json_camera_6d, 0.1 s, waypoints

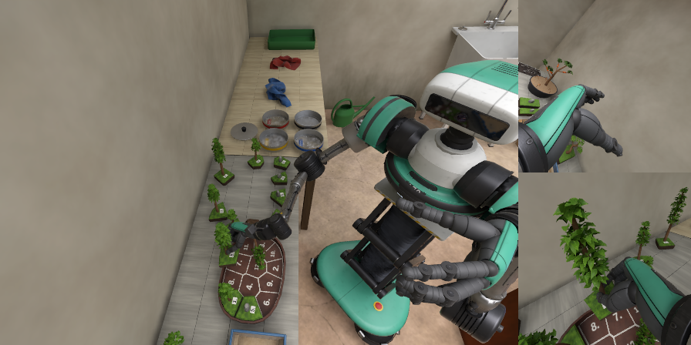R -110 259 908, -53 80 28, -59 -58 57, 1, tips 15 34 124, 17 56 125, 6 45 63, -10 42 56, -22 41 51. L 192 83 343, -95 -19 26, 32 -62 72, 96, tips 15 12 123, 21 -106 124, 4 -106 125, -13 -107 122, -28 -104 102. Base. Camera 1001, -5 -67 -74
{"right": {"position": [-0.110, 0.259, 0.908], "rotation": [-0.617, -0.134, -0.776, -0.587, -0.579, 0.566], "gripper": 0.001, "thumb": [0.015, 0.034, 0.124], "index": [0.017, 0.056, 0.125], "middle": [0.006, 0.045, 0.063], "ring": [-0.010, 0.042, 0.056], "little": [-0.022, 0.041, 0.051]}, "left": {"position": [0.192, 0.083, 0.343], "rotation": [-0.030, -0.762, -0.647, 0.322, -0.620, 0.715], "gripper": 0.096, "thumb": [0.015, 0.012, 0.123], "index": [0.021, -0.106, 0.124], "middle": [0.004, -0.106, 0.125], "ring": [-0.013, -0.107, 0.122], "little": [-0.028, -0.104, 0.102]}, "base": [0.000, 0.000, 0.000]}

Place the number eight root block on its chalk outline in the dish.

{"right": {"position": [-0.107, 0.317, 0.906], "rotation": [-0.600, -0.119, -0.791, -0.616, -0.562, 0.552], "gripper": 0.000, "thumb": [0.017, 0.045, 0.120], "index": [0.018, 0.046, 0.121], "middle": [0.006, 0.045, 0.063], "ring": [-0.011, 0.042, 0.056], "little": [-0.021, 0.041, 0.052]}, "left": {"position": [0.192, 0.084, 0.342], "rotation": [-0.032, -0.760, -0.649, 0.320, -0.623, 0.714], "gripper": 0.096, "thumb": [0.015, 0.012, 0.123], "index": [0.021, -0.106, 0.124], "middle": [0.004, -0.106, 0.125], "ring": [-0.013, -0.107, 0.122], "little": [-0.028, -0.104, 0.102]}, "base": [0.000, 0.000, 0.000]}
